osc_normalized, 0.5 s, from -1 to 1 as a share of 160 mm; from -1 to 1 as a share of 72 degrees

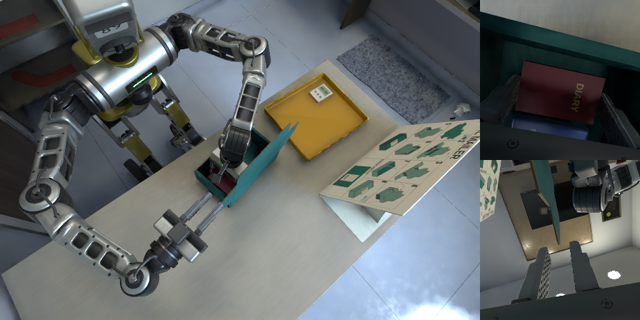R 563 -140 252, -2 100 0, -100 -2 0, 24. L 490 -30 21, 0 -24 -97, -100 -2 0, 87. Base. Camera 685 -224 854, -23 31 -92, 73 68 5

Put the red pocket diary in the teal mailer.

[0.000, 0.000, 0.000, 0.000, 0.000, 0.000, 0.57, 0.004, 0.001, -0.014, 0.000, 0.000, 0.000, -0.76, 0.000, 0.000, 0.000]
